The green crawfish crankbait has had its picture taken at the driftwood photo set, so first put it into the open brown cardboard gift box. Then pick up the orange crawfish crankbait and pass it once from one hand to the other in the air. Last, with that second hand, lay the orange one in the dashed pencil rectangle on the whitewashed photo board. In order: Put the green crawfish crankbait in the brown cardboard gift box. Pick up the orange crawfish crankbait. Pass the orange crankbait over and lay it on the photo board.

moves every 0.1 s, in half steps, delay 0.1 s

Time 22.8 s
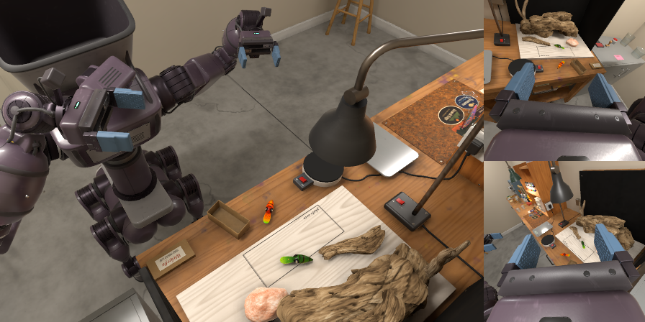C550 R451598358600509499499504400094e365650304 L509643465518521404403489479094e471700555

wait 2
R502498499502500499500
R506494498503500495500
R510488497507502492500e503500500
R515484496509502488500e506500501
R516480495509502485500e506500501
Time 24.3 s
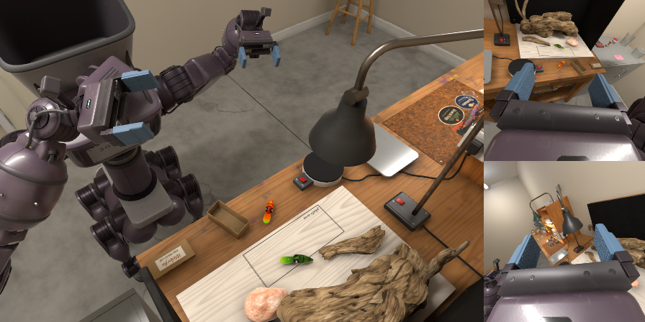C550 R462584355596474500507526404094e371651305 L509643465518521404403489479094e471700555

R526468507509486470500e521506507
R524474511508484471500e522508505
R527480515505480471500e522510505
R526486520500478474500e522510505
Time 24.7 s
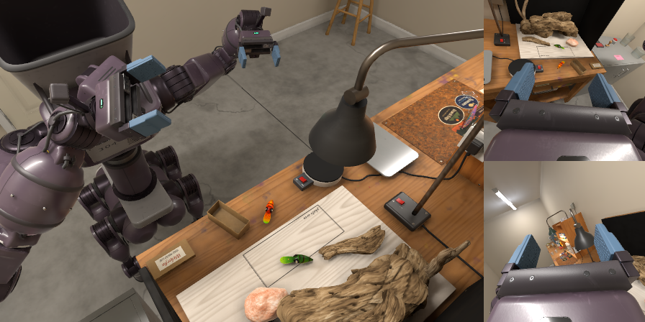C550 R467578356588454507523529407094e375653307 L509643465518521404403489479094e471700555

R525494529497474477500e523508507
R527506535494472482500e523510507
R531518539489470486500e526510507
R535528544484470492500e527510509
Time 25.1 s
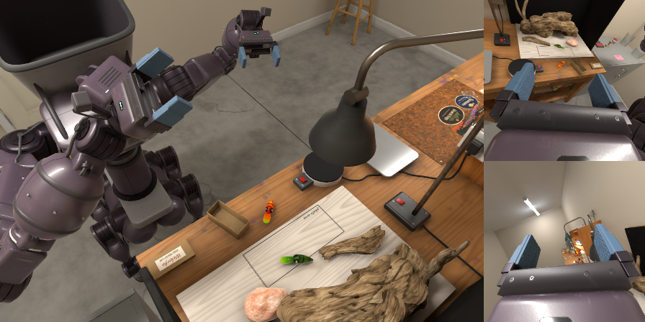C550 R472577362579442522541522412094e379654308 L509643465518521404403489479094e471700555

R537540547480470500500e526508510
R540554550478470507500e524508511
R541570549476472511500
R546584545474474518500e525508509
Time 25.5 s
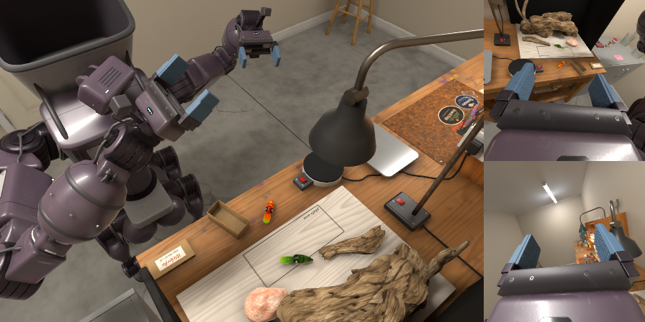C550 R481587373570448548561510422094e385656310 L509643465518521404403489479094e471700555

R549594540471478525500e522506508
R550604534469482532500e523504510
R548610528469486538500e521506511
R549620517468492543500e521506511
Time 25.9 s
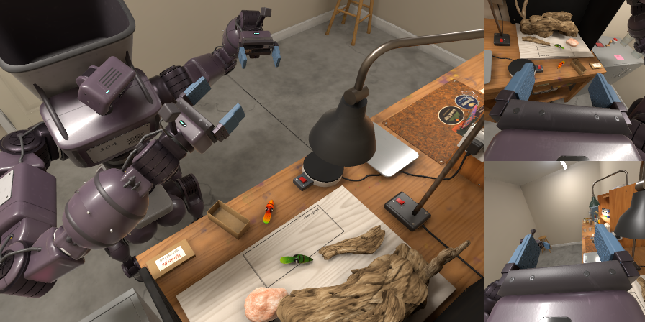C550 R489604380569468565570506429094e389658312 L509643465518521404403489479094e471700555

R549626507469498545500e521504511
R546626497469504545500e520504510
R541624488469508545500e519504511
R538620477470514546500e519504511
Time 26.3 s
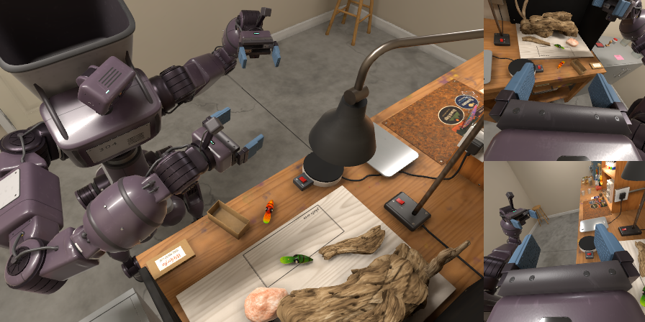C550 R501632382571510569568513428094e395660315 L509643465518521404403489479094e471700555

R534616468472518545500e519504511
R530610461472522542500e517504512
R525602455474526538500e516502510
R520592454476528537500e516504510
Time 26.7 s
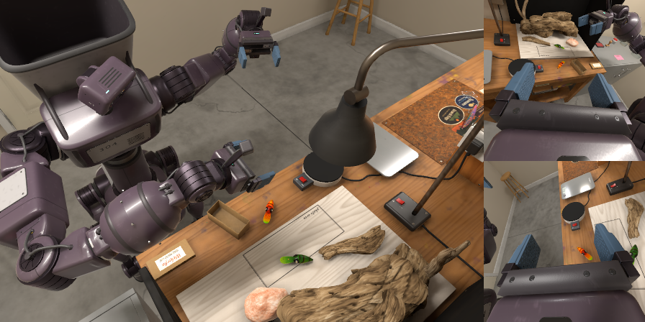C550 R508656375571544554553517417094e398661317 L509643465518521404403489479094e471700555

R516584449478528533500e515504509
R512572447479528529500e513502510
R507562451480528526500e512502509
R505552455482528522500e512502509
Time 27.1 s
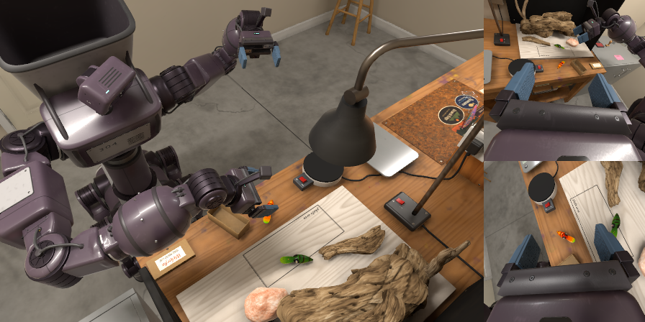C550 R511672365567567532532513406094e401662319 L509643465518521404403489479094e471700555

R505546458484526518500e509504505
R502538460486522514500e507502505
R501528469487518510500e507502505
R500520474489516509500e507500505
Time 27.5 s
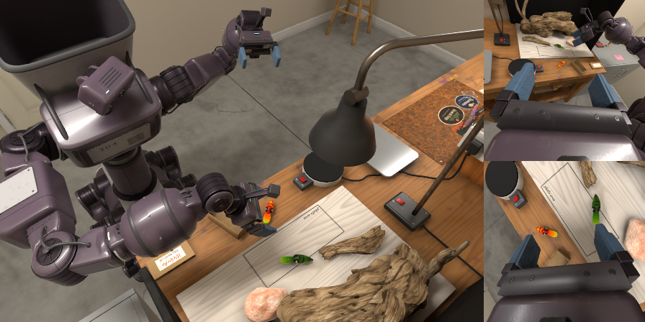C550 R512681357563576515516506401094e402663320 L509643465518521404403489479094e471700555

R500518480492512506500e505502503
R500512484495508504500e504500502
R499506493497504502500e501500502
R499500498498502501500
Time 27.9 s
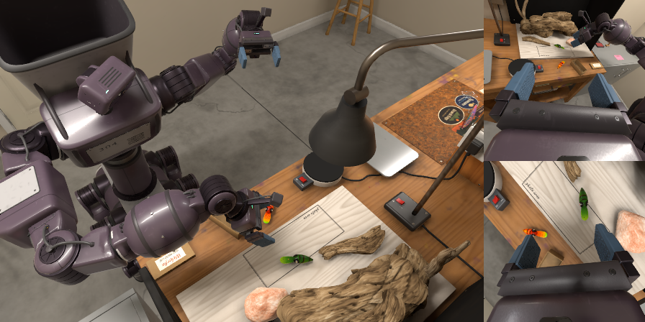C550 R512684352560580504506500400094e403663320 L509643465518521404403489479094e471700555

R500500500
hold
hold
R507508489500500500460
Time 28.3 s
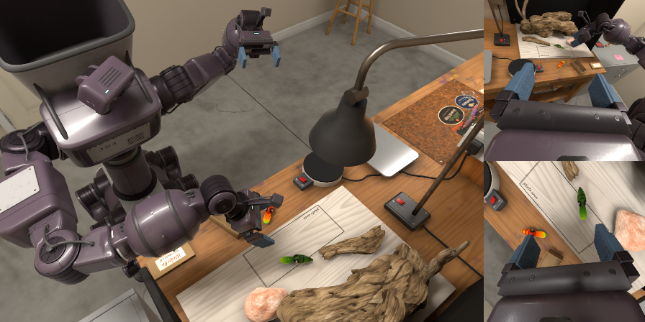C550 R512684352560580503506500400094e403663320 L509643465518521404403489479094e471700555

R517520476500500500460
R531536458500500500460
R538544447
R534538453500500500460
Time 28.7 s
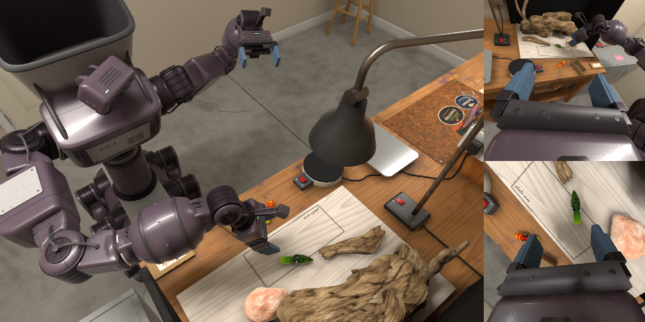C550 R517690345560580504506500400068e405667322 L509643465518521404403489479094e471700555

R523528464500500500474
R512514483
hold
hold
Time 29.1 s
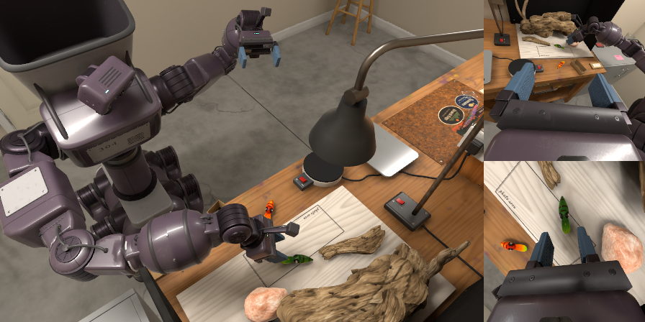C550 R520694340560580504506500400042e407669324 L509643465518521404403489479094e471700555

hold
R504508499500500500493
R510518500
R518532501499502498500
R522542503
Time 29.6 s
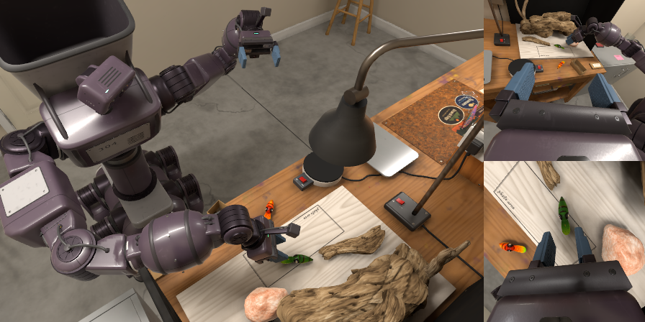C550 R522697340560580504506500400035e409670325 L509643465518521404403489479094e471700555

R522548503
R521544501
R516536500
R513528500
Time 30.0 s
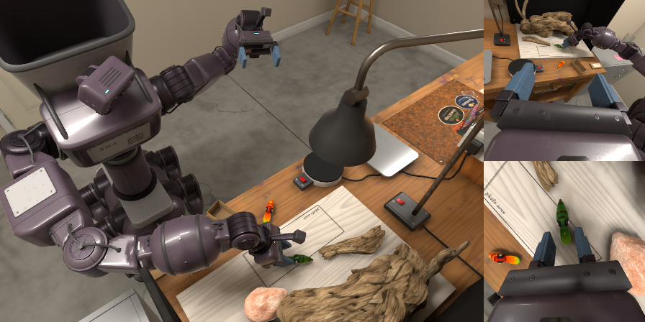C550 R526705341560580503505500400035e411674328 L509643465518521404403489479094e471700555

R508520501
R504514499
hold
R500504500
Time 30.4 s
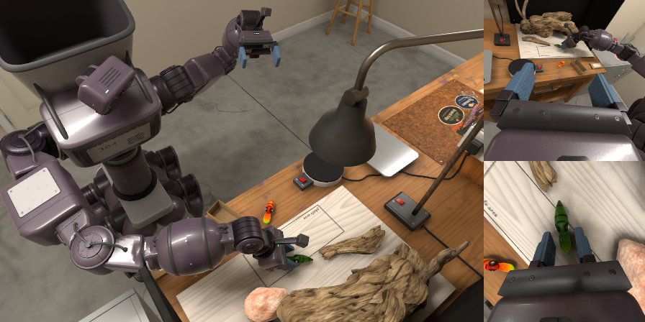C550 R528709341560580503505499400035e413676330 L509643465518521404403489479094e471700555

R501500502502500499479
hold
R500500500500500500500
hold
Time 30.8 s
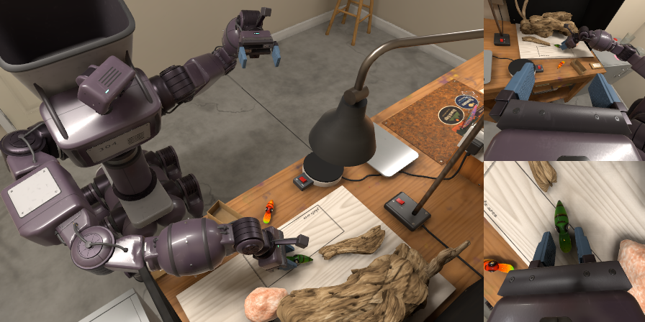C550 R528710341561579503505500400032e413676330 L509643465518521404403489479094e471700555

hold
hold
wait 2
R500488500
R497476502
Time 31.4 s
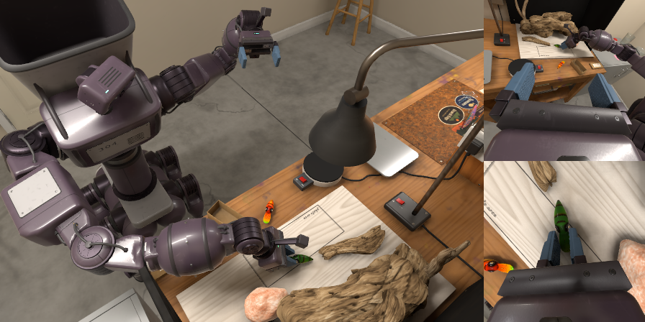C550 R528710341560580503505500400019e413676330 L509643465518521404403489479094e471700555

R486460508501506502500
R474454518501512504500
R456452532501520504500
R439458548501528507500
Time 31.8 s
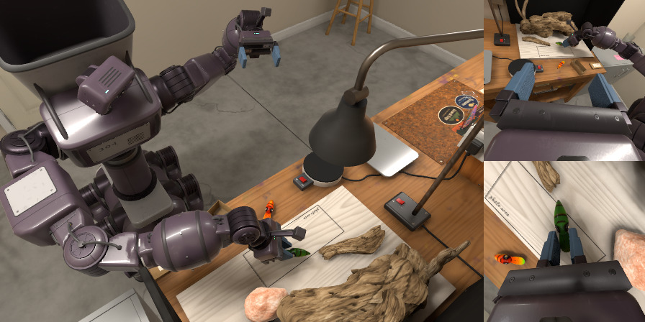C550 R523700344559581499497500400019e410671326 L509643465518521404403489479094e471700555

R427464555502532509500
R423468558503534510500
R419480559503536510500
R417490563503536510500
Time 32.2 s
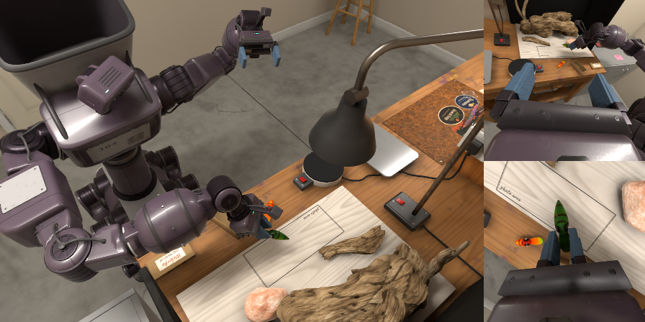C550 R507694356553584487474501404019e405665322 L509643465518521404403489479094e471700555

R416496564503536510500
R416500564503534510500
R419502562503534510500
R425502557503532510500
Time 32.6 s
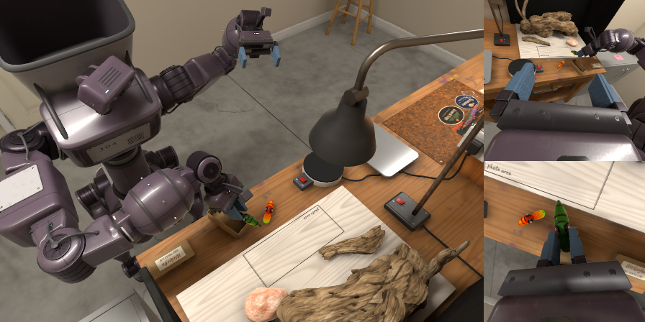C550 R492693367545587478454501411019e404663321 L509643465518521404403489479094e471700555

R443500545502524509500
R461500531501516507500
R481500515
R494500505
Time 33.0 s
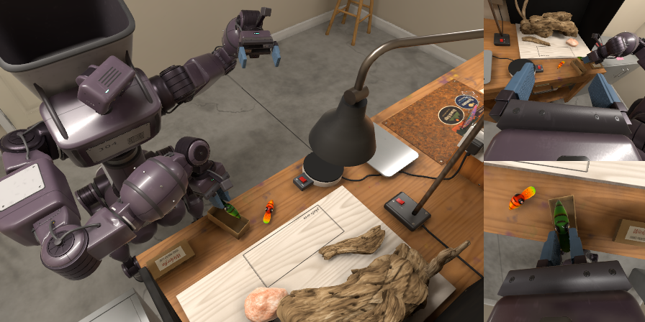C550 R481694375537589473440500420019e406662323 L509643465518521404403489479094e471700555

hold
hold
R501510502500502500500
R502522503
R501538504500502500500
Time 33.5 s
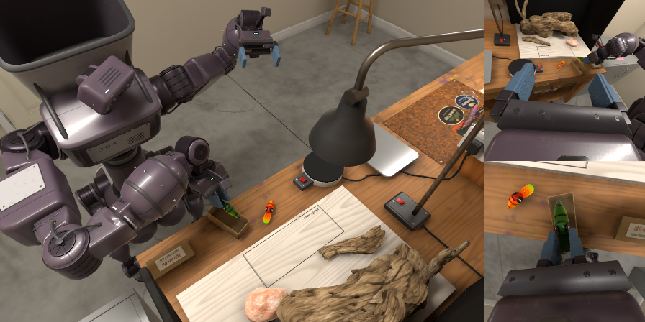C550 R481696376536589472440500420019e407663323 L509643465518521404403489479094e471700555

R501548504500502500500
R500554503
R500550500e499522498
R500542500
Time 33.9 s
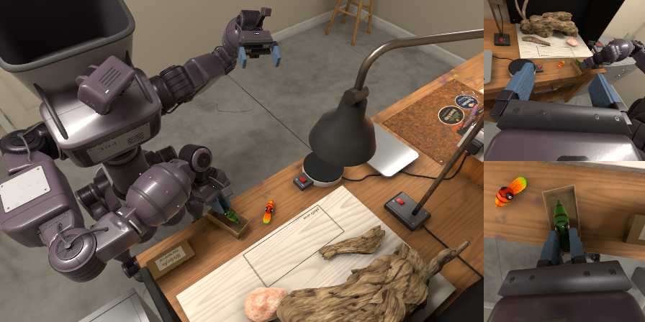C550 R481706376536589472439499421019e407669323 L509643465518521404403489479094e471700555

R500532500
R500522500
R500514500500500500510
R500508500500500500505
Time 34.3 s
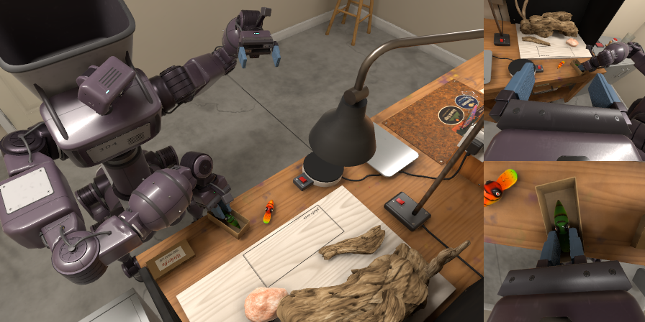C550 R481711376536589472439500421019e407671323 L509643465518521404403489479094e471700555

hold
hold
hold
hold
